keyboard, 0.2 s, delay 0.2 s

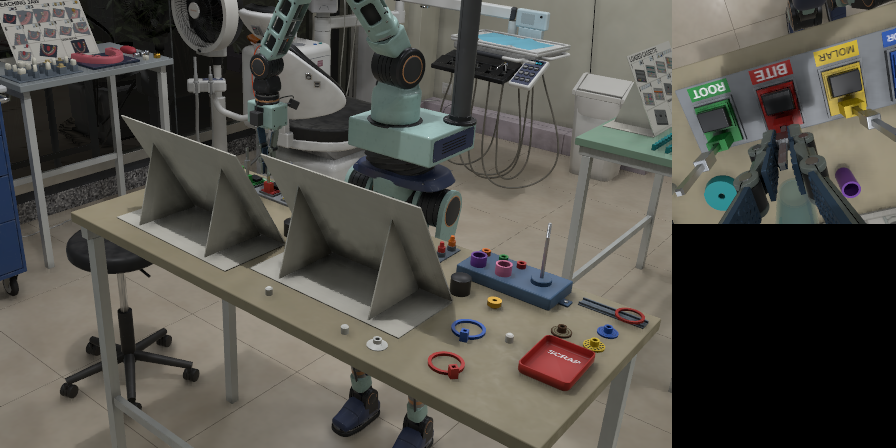R -166 728 1966, 0 100 0, 75 0 -66, 12. Base. Camera 1676, 1 41 91, 100 -3 0

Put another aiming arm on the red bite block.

> z11
